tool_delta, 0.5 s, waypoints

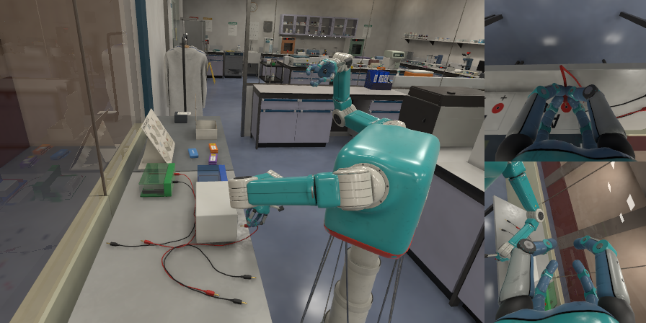R 285 162 1177, -66 21 -72, -74 -32 59, 39, tips 0 -27 123, 26 0 123, 0 26 123, -26 0 123. L 76 752 1042, -34 94 -5, 74 24 -62, 7, tips 0 7 121, 7 0 122, 0 -13 123, -14 0 123. Base. Camera 813, 2 41 91, 100 -5 0

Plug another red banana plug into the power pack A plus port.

R500500500500500500501t500500500i501500500m500501500r499500500 L494494504501500499493t500487492i479500484m500524484r524500484 B500500500
